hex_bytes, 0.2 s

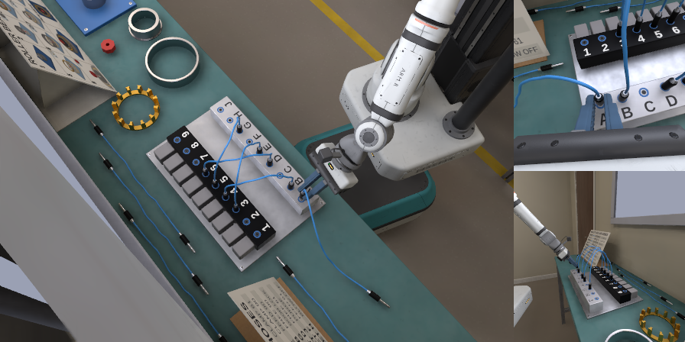R 139 1103 411, -57 76 -31, -49 0 87, 13. Base. Camera 1195, 2 92 39, 100 -2 0

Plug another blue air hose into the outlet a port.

7D9800827800800800FEF800800800
